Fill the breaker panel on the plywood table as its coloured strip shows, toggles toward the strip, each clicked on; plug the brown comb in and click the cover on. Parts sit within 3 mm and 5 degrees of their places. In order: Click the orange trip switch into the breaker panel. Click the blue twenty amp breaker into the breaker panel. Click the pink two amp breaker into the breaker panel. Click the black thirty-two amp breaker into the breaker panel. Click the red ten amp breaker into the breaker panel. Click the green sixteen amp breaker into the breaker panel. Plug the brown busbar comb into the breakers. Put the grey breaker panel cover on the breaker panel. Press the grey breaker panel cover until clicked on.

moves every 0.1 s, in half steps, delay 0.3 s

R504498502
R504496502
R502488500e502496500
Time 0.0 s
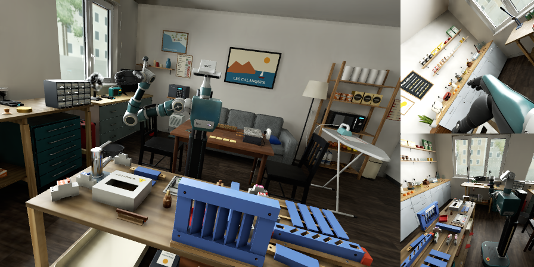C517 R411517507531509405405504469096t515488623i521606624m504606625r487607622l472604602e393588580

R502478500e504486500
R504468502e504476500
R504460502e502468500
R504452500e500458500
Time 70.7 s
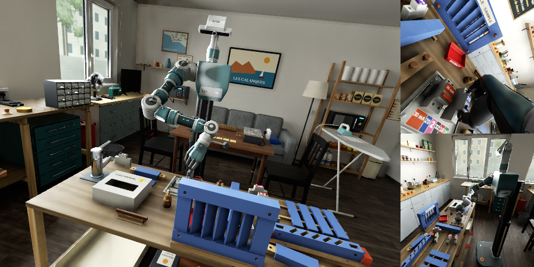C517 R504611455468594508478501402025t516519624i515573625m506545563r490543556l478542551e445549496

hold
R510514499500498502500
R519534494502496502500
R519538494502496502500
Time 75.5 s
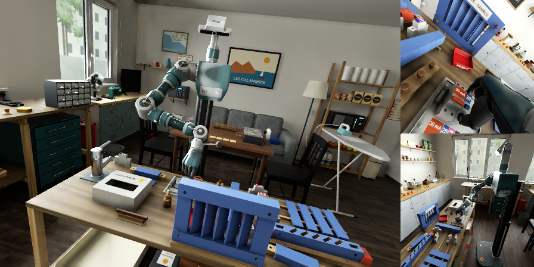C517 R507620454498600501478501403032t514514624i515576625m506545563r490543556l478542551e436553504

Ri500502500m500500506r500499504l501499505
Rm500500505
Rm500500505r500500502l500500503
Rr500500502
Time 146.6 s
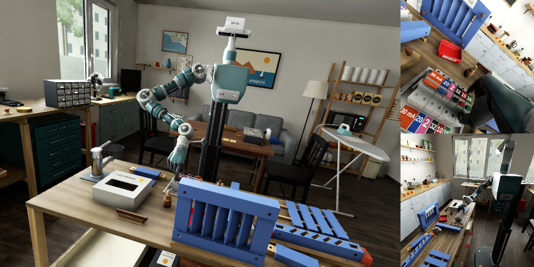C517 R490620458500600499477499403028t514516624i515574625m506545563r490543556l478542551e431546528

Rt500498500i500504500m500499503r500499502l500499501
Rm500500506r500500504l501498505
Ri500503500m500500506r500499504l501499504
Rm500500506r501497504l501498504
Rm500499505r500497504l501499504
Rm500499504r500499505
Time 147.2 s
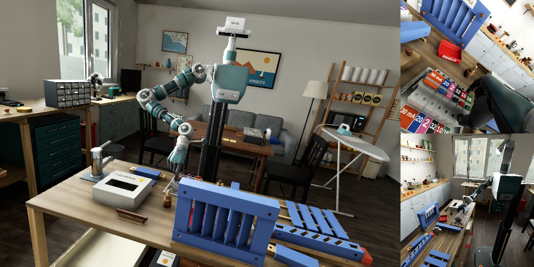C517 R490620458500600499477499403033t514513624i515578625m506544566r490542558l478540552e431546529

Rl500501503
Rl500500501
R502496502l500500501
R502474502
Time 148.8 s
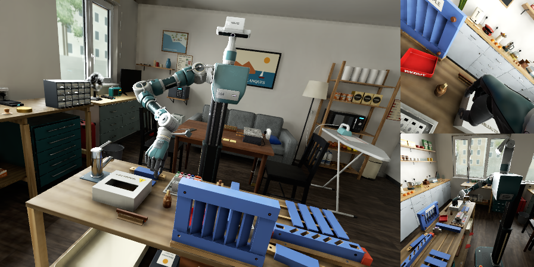C517 R468606432500600500477500403017t515524624i515568625m507543574r490540566l479539559e427535522

R436512428t501508499i501493498m500500498r500500499l500500499
R438524430t500501500i500499500m500500501r500500499l500500501e537506444
R444534435i499503501r500500501l500500501
R463534457r500500501l500500501
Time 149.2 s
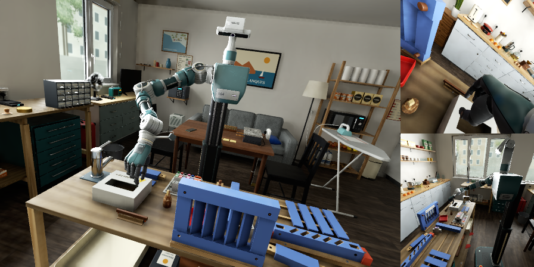C517 R453607415501600500478500403013t515526624i515566625m507543574r490540566l479539559e431535515

R484530482
R496518500
hold
hold
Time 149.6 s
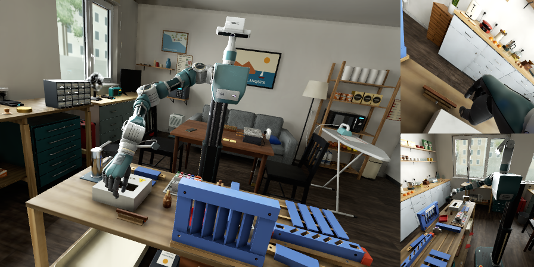C517 R442614402501600500478500403012t515527624i515566626m507543575r490540566l479539560e439537504

R504498502
hold
hold
hold
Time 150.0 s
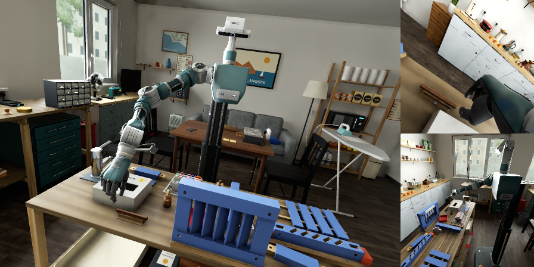C517 R441616401500600500478500403013t515527624i515566626m507543575r490540566l478539560e440538503

hold
hold
R503498504
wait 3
R526510499
R551522494502500500500
R567528492504498500500
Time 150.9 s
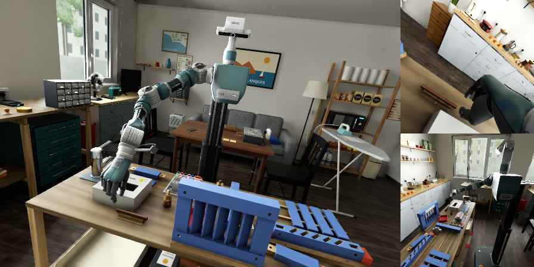C517 R441616401500600500478500403013t515527624i515566626m507543575r490540566l478539560e440538503

R562528492
R547536496502500502500
R528542499
R516536500
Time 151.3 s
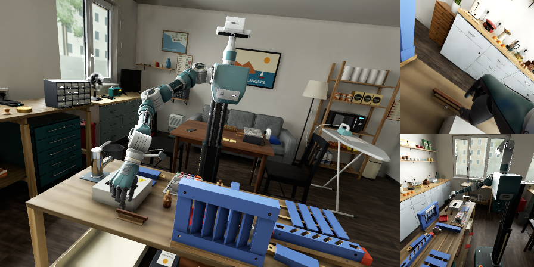C517 R451621399500600501479501402013t515527624i515566626m507543575r490540566l478539560e445540500

R506522501
R502508502
hold
R501498504
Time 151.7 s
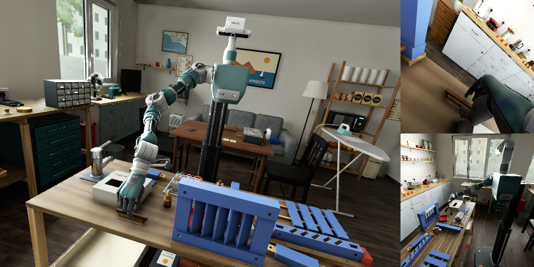C517 R456629399499600502478502402013t515527624i515566626m507543575r490540566l478539560e452545497

Rt500502501i501496500
Rt500504501i501494500
Rt500505500i501493499
Rt500506500i500493500
Rt500506500i500495500
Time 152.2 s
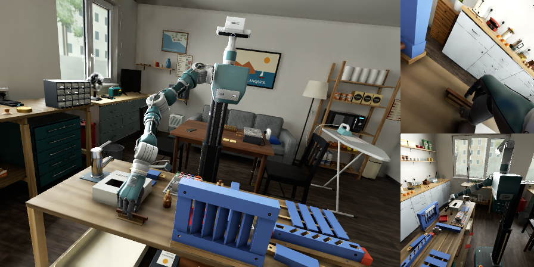C517 R456630399499600502478502402011t515528625i516564626m507543575r490540566l478539560e453545497

hold
Rt500505500i500500499
Rt500506500
Rt500504500
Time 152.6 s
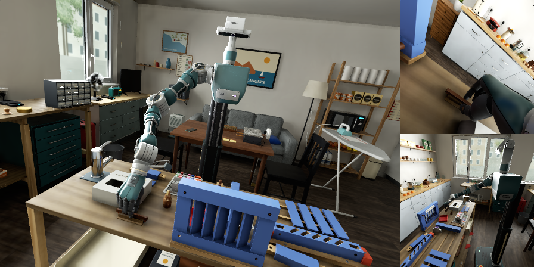C517 R456630398499600502478502402001t515535625i516558626m507543575r490540566l478539560e453545497

Rt500503498i501493498m500500499r500500499l500500499
Rt500506497i502488497m500500497r500500497l501501498
Rt501510496i503485496l501500497
Ri502487496m500500497r500500497l501501497
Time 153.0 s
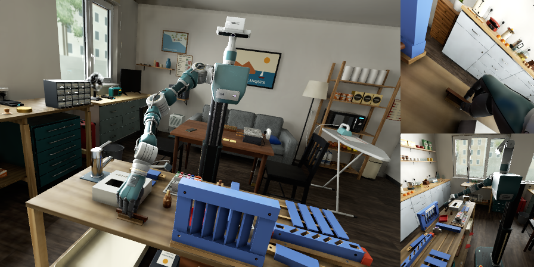C517 R456630399499600502478502402000t515539625i516559626m507543575r490540566l478539560e453545497

Rm500500497r500500497
Rm500500497r500500497l501500498
R503498504m500500497r500500497l500500498
Rt501511496m500500497l500500498
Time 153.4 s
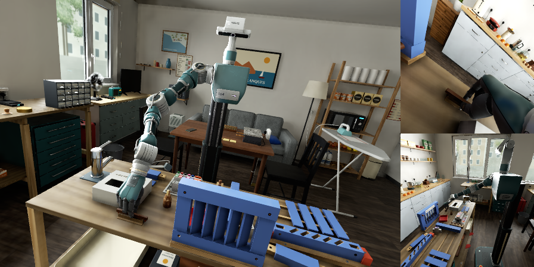C517 R456630398499600502478502402000t516538624i516556626m507543571r490540563l479540556e453545497

R503494504m500500497r500501497l500500498
R503472504
R503446504m500500497r500501498l500501498
R512422514e456466513
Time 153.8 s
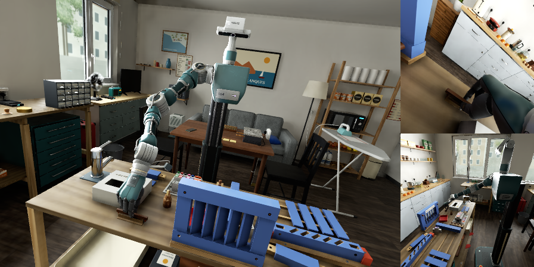C517 R456630398499600502478502402000t516538624i516556626m507543567r490540559l479540554e453545497

R523412523502500498500
R540420537506500499500m500501498r499501499l500501499
R554436551510500499500
R565454562510500499500
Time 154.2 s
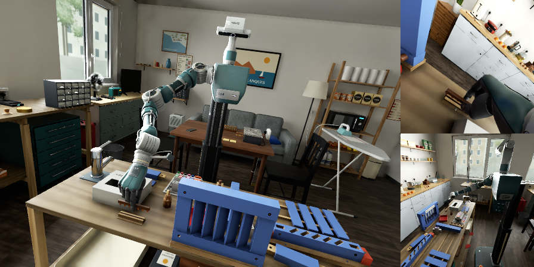C517 R457618400499600502478502402000t515538624i516556626m507544564r490541557l478541552e446541499

R570470567510498499500
R572486571512498499500
R574494572512500499500
R574500572512500499500
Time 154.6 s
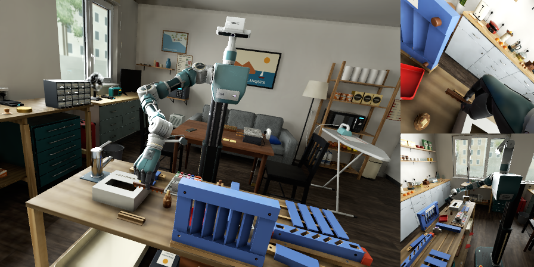C517 R468606411500600508478507403000t515538624i516556626m507545563r490542556l478542551e438536505

R574502572512500499500e502506502
R572508571512500499500
R572514569510500499500
R568530567510500497500
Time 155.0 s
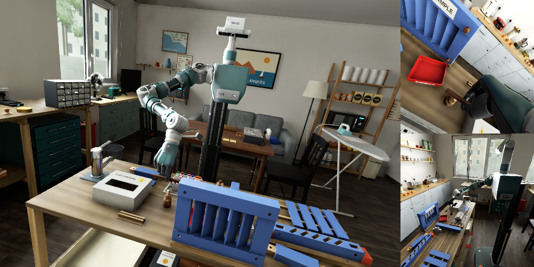C517 R483605426500599516478515404000t515538624i516556626m507545563r490542556l478542551e437537507

R561540560510500499500
R539540539
R520532519504500500500
R505518505
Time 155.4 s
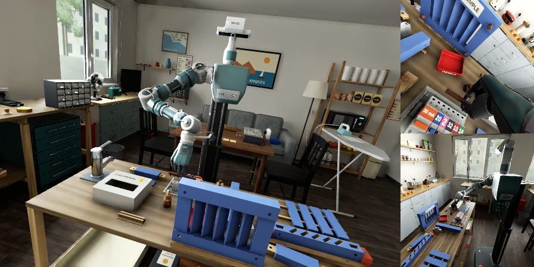C517 R497609441501597523478522405000t515538624i516556626m507545563r490542556l478542551e439541508

hold
hold
hold
hold
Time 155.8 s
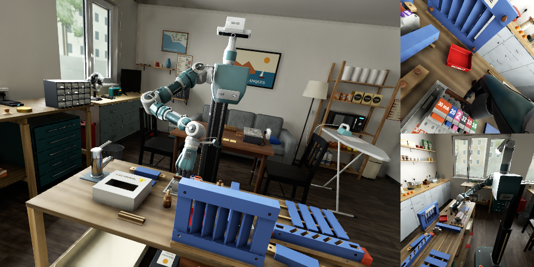C517 R501615445501597525478525406000t515538624i516556626m507545563r490542556l478542551e442545508

R502498502
hold
hold
R500500500
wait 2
R504498502
R504500502
R502506502496500501500
